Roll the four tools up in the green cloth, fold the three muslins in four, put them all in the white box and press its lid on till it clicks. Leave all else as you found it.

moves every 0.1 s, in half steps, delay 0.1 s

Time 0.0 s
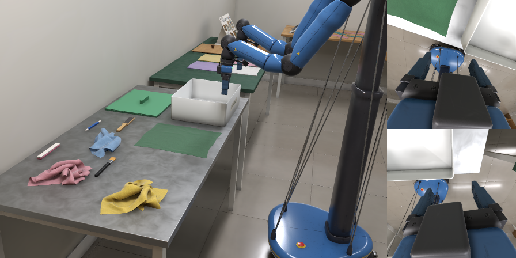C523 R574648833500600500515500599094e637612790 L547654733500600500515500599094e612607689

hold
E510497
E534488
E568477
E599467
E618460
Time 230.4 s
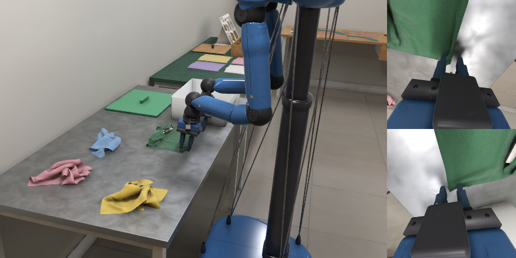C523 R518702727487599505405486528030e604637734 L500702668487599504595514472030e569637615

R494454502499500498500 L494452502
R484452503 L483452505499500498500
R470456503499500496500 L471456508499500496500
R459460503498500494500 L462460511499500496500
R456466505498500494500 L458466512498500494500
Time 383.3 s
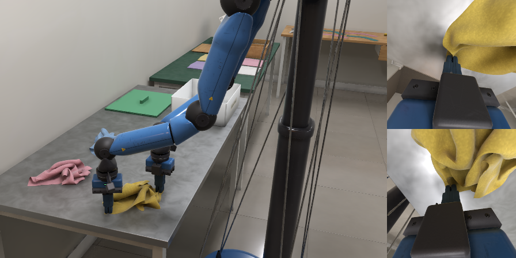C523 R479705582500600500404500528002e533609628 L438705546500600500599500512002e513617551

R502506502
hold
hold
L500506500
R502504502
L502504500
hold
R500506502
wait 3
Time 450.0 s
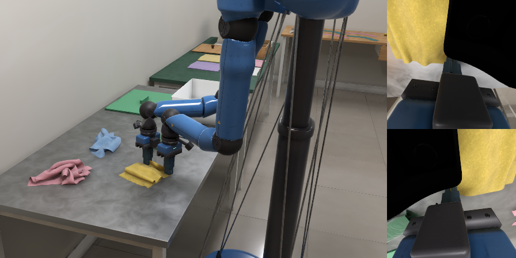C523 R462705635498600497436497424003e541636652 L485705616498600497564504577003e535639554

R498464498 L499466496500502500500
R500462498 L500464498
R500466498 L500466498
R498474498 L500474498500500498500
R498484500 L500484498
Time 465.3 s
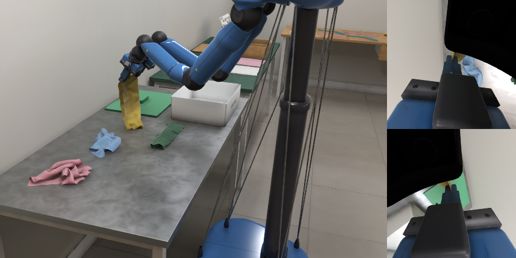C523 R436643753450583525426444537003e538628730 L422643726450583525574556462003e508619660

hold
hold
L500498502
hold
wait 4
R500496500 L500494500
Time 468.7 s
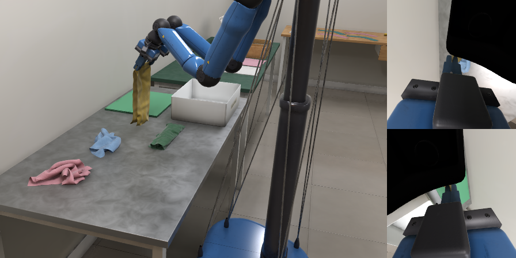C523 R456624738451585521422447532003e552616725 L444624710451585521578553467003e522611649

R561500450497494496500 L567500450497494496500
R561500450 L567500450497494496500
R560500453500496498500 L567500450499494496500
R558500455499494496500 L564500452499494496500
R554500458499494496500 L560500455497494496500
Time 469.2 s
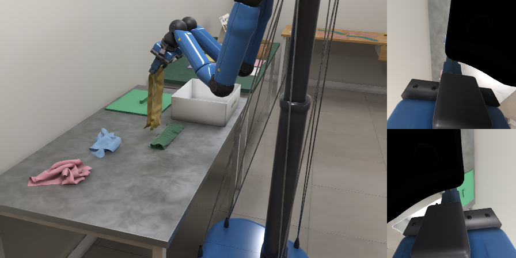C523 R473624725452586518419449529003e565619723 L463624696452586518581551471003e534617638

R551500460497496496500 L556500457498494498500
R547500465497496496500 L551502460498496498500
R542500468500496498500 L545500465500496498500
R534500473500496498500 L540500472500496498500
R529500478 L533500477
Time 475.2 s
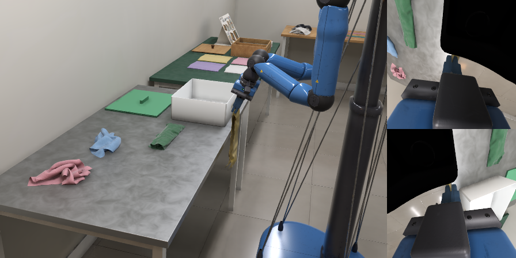C523 R561661706470595509409469528003e655620721 L552661677470595509591532473003e625620615

R475548508499500492500 L475550508497500492500
R471540509497500494500 L473540508499500494500
R471530509497500496500 L471530509499500496500
R469520509 L469520509
R467512511 L467512509
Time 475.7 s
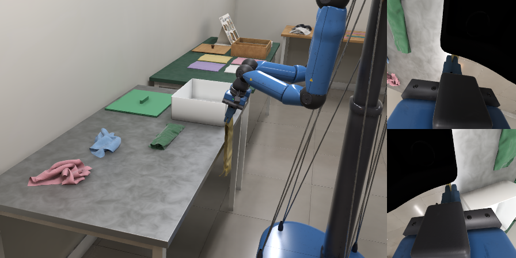C523 R554672708475597507408474528003e647620720 L545672679475597507593526472003e619620620

R465510512 L463510512
R461510512 L461510512
R457508513 L457508513
R455506513 L455506513
R454506513 L455506513
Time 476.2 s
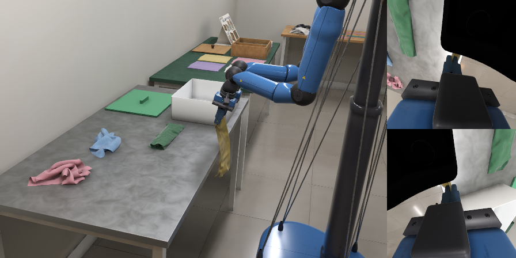C523 R543675712475597507408474528003e638619719 L534675682475597507593526472003e611619627

R454504515 L454506513
R456504515 L454504513
R455504513 L456502515
R455502513 L458502515
R457500513 L459502512
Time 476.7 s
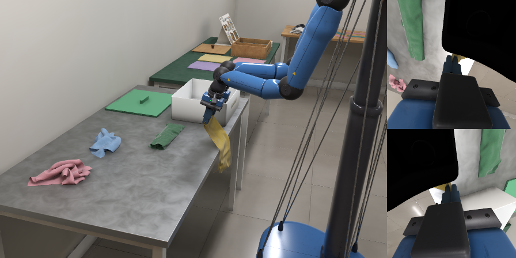C523 R530677716475597507408474528003e625616718 L521677686475597507593526472003e601616634

R459500512 L457500513
R459502512 L457500513
R455502513502500502500 L455500513500500502500
R454500513503500504500 L454500513501500504500
R452498514501500504500 L452500516501500504500
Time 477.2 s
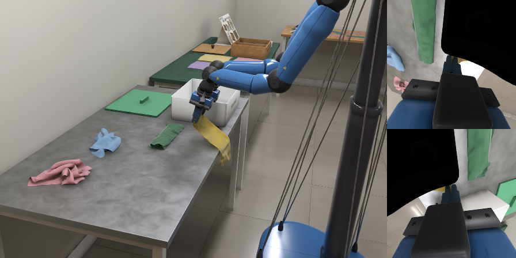C523 R518677719475596508408473528003e613611719 L509677690474596507592527472003e590612640

R452500516501500504500 L454500515503500504500
R454500515501500506500 L454500515503500504500
R456500515501500506500 L455500513501500506500
R459498512503500506500 L457498513501500506500
R463498510 L463498512503500504500
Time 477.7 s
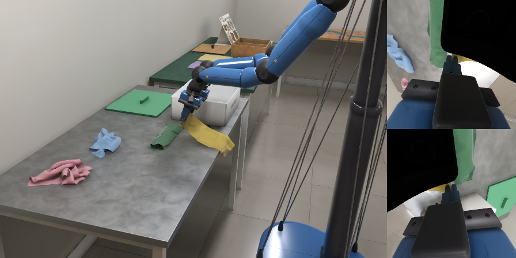C523 R504678723470595509409469528003e601604720 L496678694471595509591531473003e579605646

R469500509501500504500 L469498509501500504500
R473498508501500504500 L475500506501500504500
R483498505 L481500505
R488498504500500502500 L488498504500500502500
hold
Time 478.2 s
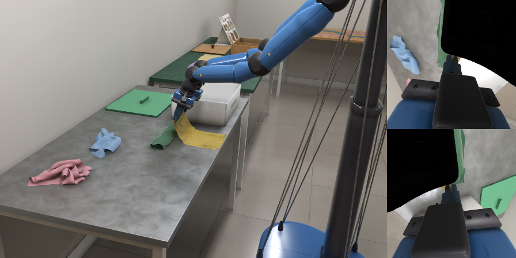C523 R497678725468594510410467527003e592597720 L488678696468594510590533473003e572598650

L500498502
hold
hold
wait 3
L502500498
hold
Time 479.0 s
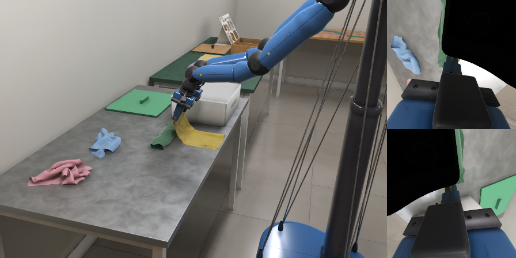C523 R497678726467594510410466527003e592596720 L488678696467594510590534473003e571598650

hold
hold
R498500500 L498498500
R486498504503500504500 L486498504503500504500
R473498506503500508500 L473498506503500508500
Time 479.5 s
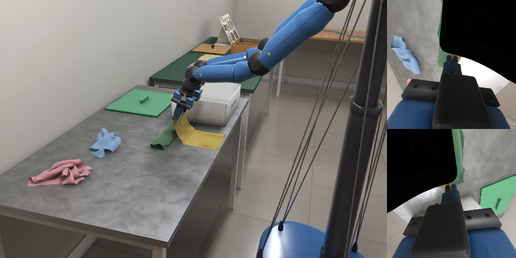C523 R496678726467594510410466527003e591596720 L487678696467594510590534473003e571598650

R466498505501498508500 L467498507501500508500
R469498507501498508500 L467498507501500508500
R479500505 L479498505503500506500
hold
R510498496500500498500 L512500496500500498500
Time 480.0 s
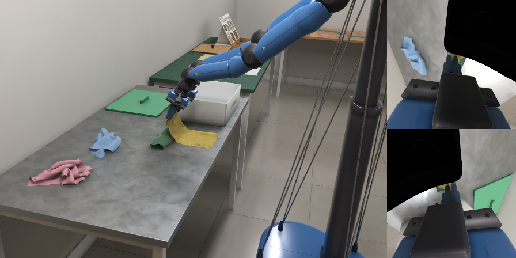C523 R489678727462592511412460526003e583588721 L480678698461591512588540474003e565591653

R527500492499500496500 L527502492497500494500
R539504488499500492500 L537502488497500492500
R545506487498500490500 L545504487498500490500
R545506487496500490500 L545508487498500490500
R543508487496500490500 L541510488496500490500
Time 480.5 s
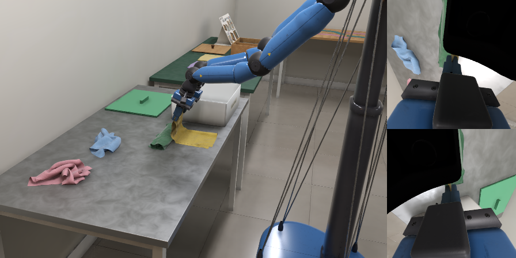C523 R498679725467594510410466526003e591596720 L489679695467594510590534473003e571598649

R539512488496500488500 L541512488496500488500
R539516488496500488500 L539516488496500488500
R539520488496500488500 L539520488496500488500
R539524488496500488500 L541524488496500486500
R539524488496500488500 L539524488496500486500
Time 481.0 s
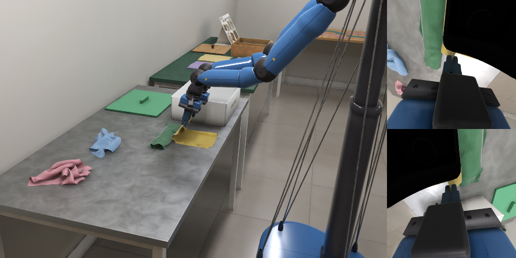C523 R507682722476597507407475527003e598602720 L499682692476597507593525472003e577603646

R539526488496500486500 L537524490496500486500
R535526490496500486500 L535526490496500488500
R533524491498500488500 L535526488496500488500
R535526490498500488500 L535528488496500486500
R537528490496500486500 L537528488496500486500
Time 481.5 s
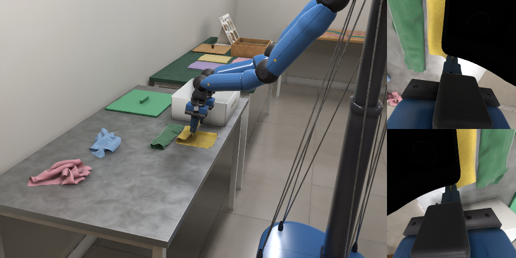C523 R518690718489599504405489528003e599603719 L510690689489599503595511472003e579604646

R535528488496500486500 L535526490496500488500
R531526489496500488500 L531526491496500488500
R523518492497500492500 L523520492499500492500
R515512496497500494500 L515512494499500494500
R510506498
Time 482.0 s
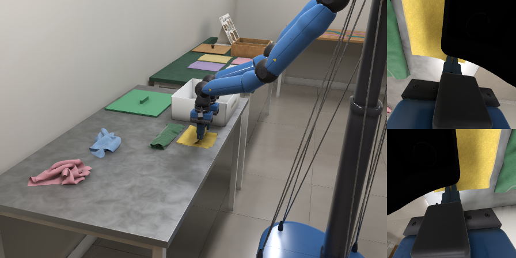C523 R526697716499600500404499528003e598602719 L518697687499600501596501471003e579604647

L502500500
hold
hold
R506506497 L506506499
R511514494 L514514496
R517520493502502500500 L517520493
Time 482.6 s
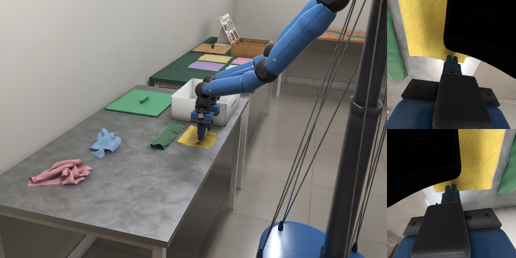C523 R528698716500600500404500528003e598602719 L519698686500600500596500471003e579604647

R519520493 L519520493
R517518493 L517516493
R511512494500500502519 L512512496500500500520
R506506497 L506508497
R502504500500500500540 L504504499500500500540
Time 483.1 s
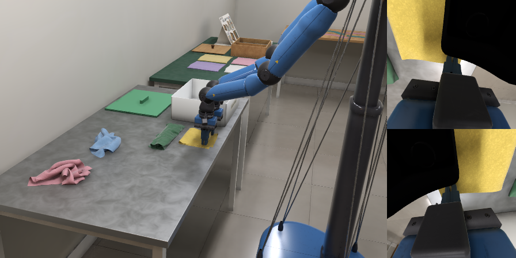C523 R532703714500600501404500529003e601604718 L523703685500600500596500471003e581606645

R502502500500500498536 L502500500500500500539
hold
hold
hold
R500496500
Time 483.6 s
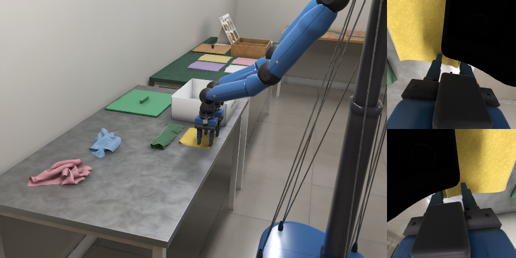C523 R532704714500600501404500529046e601604718 L523704685500600500596500471045e581606645

L500496500
R500496500 L500494500
R500496500
R502496500 L500496500
hold
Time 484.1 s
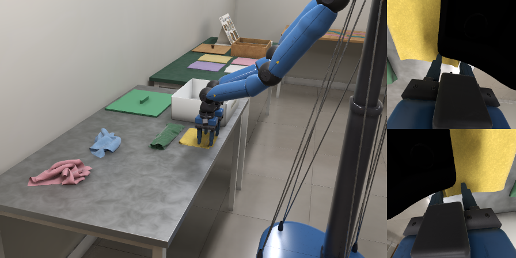C523 R532703714500600501404500529046e601604718 L524703685500600500596500471045e582606645

hold
R500500500
hold
R500496500 L500498500
R498482500500500502500 L500482500500500502500
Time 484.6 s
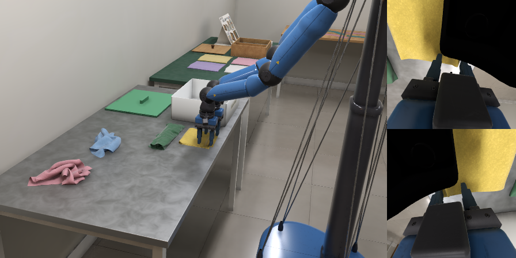C523 R532703714500600501404500529046e601604718 L524703685500600500596500471045e582607645

R498466500501500506500 L500464500501500504500
R500448500501500508500 L500448500501500506500
R500438502501500506500 L498438502501500508500
R498434502501500506500 L498436502501500508500
R496440503501500506500 L496440501501500506500
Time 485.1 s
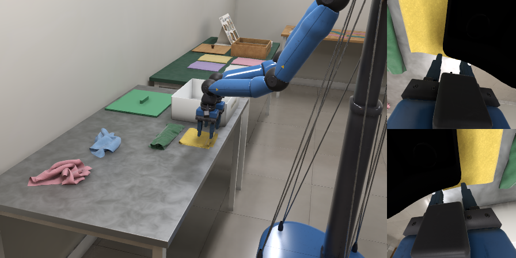C523 R532692714496600501404495529046e611610718 L523692685495600501596505471045e589611641

R498454500503500506500 L496454499501500504500
R498468500 L498468500
R498484500 L500484500
hold
hold
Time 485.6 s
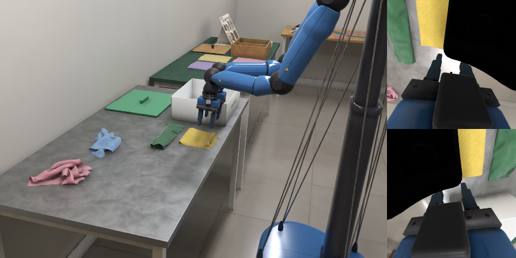C523 R531681714492600503405491529046e615612718 L523681685492600502596508472045e592613638

hold
hold
B503502500
B507506500
B511509500
R495502497500500500500 L495502497502500500500 B514511500
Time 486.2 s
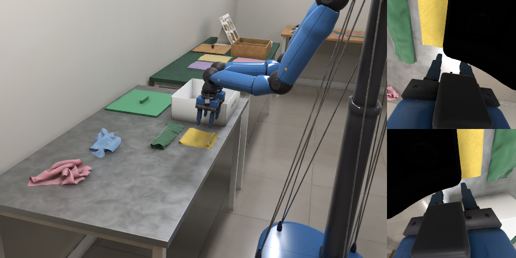C523 R529680714491600502405491529046e613612718 L521680684492600502595508471045e591613638

B518513500
B521516500
B524518500
B526520500
R500500500 B528521500
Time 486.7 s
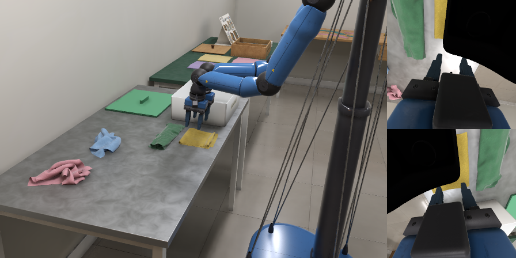C523 R516681708491600502405491529046e601612713 L507680679492600502595509472045e579613633

B531523500
B532524500
L498502500 B533525500
B535526500
B536527500
